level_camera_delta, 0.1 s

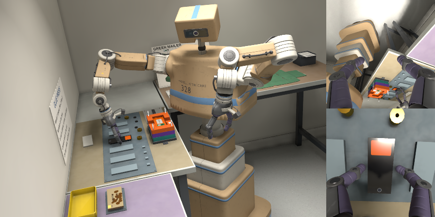R -325 794 1561, 24 97 4, 18 0 -98, 62, tips 0 -39 146, 0 39 146. L 137 627 1194, -15 97 19, -80 -1 -60, 68, tips 0 43 146, 0 -42 147. Base. Camera 810, -5 39 92, 99 12 0

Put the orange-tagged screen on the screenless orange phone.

R500501500500500500498t500502500i500497500 L500500500500500500501t500501500i500500500
